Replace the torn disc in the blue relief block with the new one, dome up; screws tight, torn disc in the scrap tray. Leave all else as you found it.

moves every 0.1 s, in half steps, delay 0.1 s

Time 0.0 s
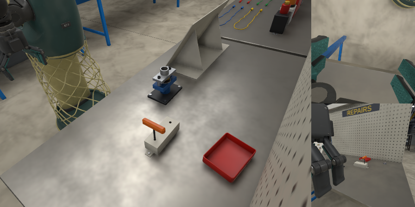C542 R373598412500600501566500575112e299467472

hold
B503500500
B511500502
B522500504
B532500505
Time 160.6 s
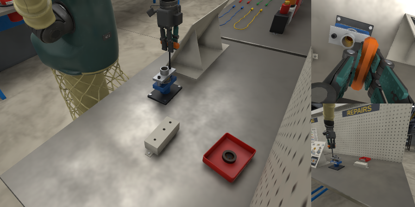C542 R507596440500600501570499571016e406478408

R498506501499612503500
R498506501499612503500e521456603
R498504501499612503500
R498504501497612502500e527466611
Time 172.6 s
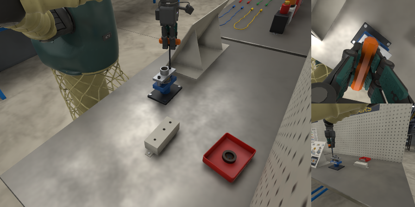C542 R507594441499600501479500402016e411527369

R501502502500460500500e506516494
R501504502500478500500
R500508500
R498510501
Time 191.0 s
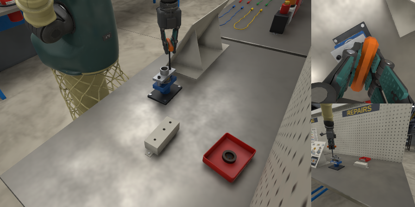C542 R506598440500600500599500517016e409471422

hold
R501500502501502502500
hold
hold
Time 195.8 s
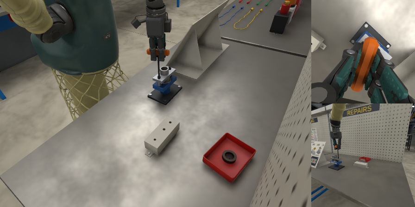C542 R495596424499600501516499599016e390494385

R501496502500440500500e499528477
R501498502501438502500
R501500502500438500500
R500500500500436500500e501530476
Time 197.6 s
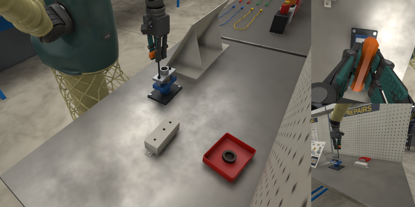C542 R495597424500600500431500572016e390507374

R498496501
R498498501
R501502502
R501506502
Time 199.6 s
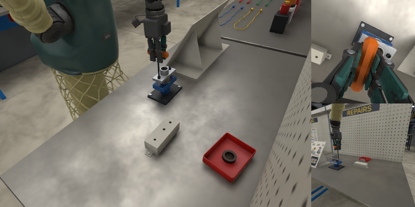C542 R495598424500600501552499586016e391490389

R502504499500534500500
R502504499501518502500
hold
hold
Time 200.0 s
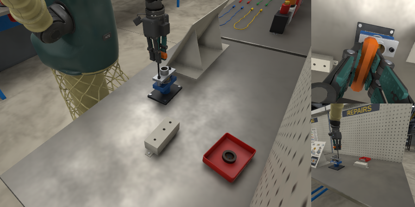C542 R495598424500600500568500574016e391487392

R502504499501534502500
R502504499501558502500
R500504500501546502500
hold
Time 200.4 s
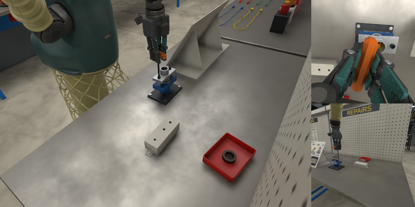C542 R495598424500600500580500560016e392484395

R502504499501512502500
hold
hold
R502504499501524502500e505494508
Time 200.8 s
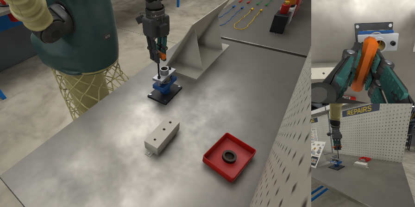C542 R495598424500600500583500556017e392483397

R502504499501536502500
R500504500501532502500
R500504500
hold
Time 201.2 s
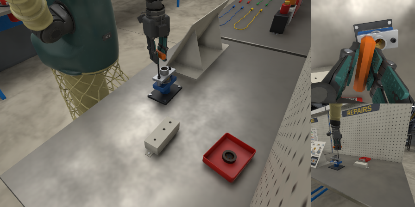C542 R495598424499600500588501547022e392482398

hold
R500502500500480500500e498514482
R500500500500452500500
R502500499500464500500
hold
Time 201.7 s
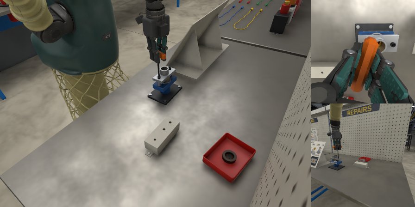C542 R495598424499600501578500563017e391485394

hold
hold
R500488500
R500474496
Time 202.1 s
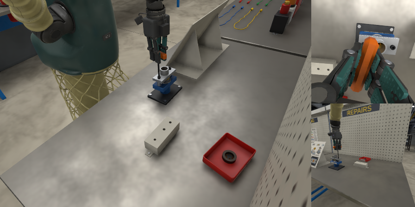C542 R495598424499600500575501566016e392485394

R498458478500498500500e472504490
R496454453500494500500e463512479
R494484413500492500500e464528463
R491520387500492500500e471542452
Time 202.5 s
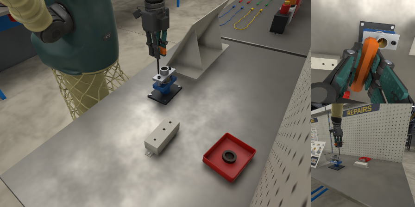C542 R494590419499600501573500568016e386486392

R490542375500490500500e473550448
R489546373498490501500e477552450
R487546377498490501500e482552454
R490546378497490499500e483550459
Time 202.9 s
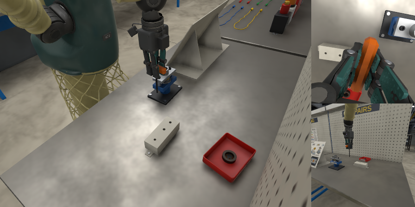C542 R492597393499600502568500573016e380497381

R490548378497490499500e487550461
R489548381497490499500e492548465
R492544407497492499500e496540472
R496542438
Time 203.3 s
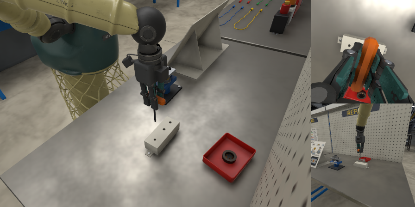C542 R490607367499600501563500578016e377508372

R499532472498498501500
R500522493
R501510502
hold
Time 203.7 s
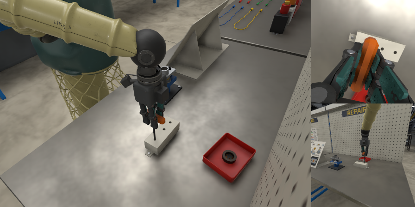C542 R489614358498600501561500579016e378512369

hold
R501500502
R499504503
R498510501
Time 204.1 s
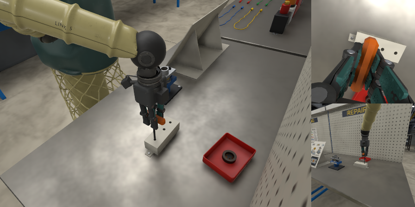C542 R489615358499600501561500579016e378512369

R500514500
hold
R501502502
hold
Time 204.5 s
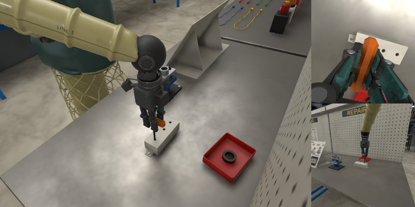C542 R489618358499600501561500579016e379513369

hold
R501506502
R500514500
R500526500
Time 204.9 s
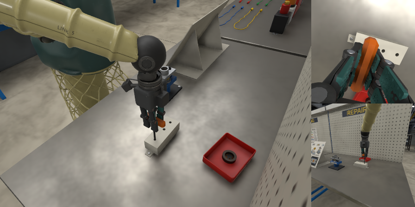C542 R489618358499600501561500579016e379513369

R501534502e503518491
R501530502e502516492
R498520501499500498528
R498508501
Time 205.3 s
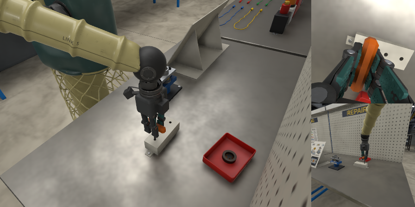C542 R489625358499600501561500579016e381516367

R501502502500500500500
R501500502
hold
hold
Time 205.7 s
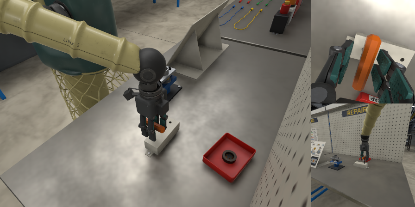C542 R489626358499600500561500579044e381516367

hold
R501484502
R501466502500500500507
R496444505
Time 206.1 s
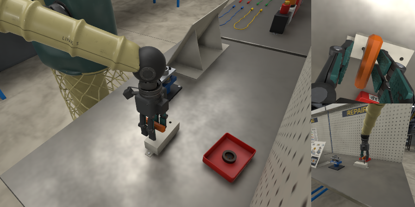C542 R489623358499600501561500579045e380516368

R489432509500500500526e470480510
R479434516
R469446522500500500539
R467450526
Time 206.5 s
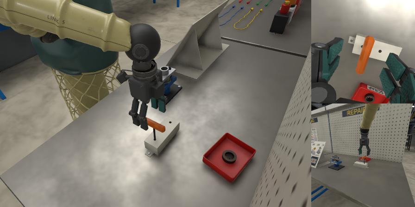C542 R486610360500600500561500579079e374511370

R469452525501500502525
R475464521e468492506
R483478514
R492490505
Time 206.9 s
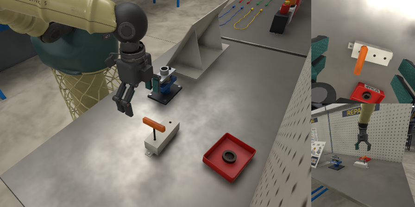C542 R480601365499600501561500579112e366508372

R499496503
hold
hold
hold
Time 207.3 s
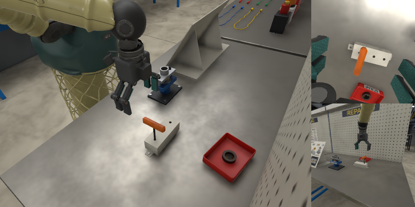C542 R479601366499600501561500579112e364507372

hold
hold
hold
hold
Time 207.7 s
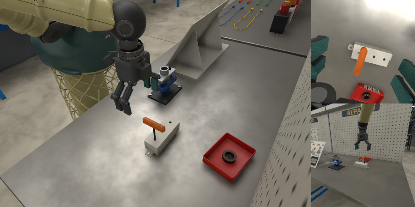C542 R479601366499600501561500579112e364507372

hold
hold
hold
hold
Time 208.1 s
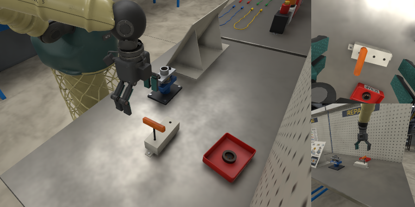C542 R479601366499600501561500579112e364507372

done
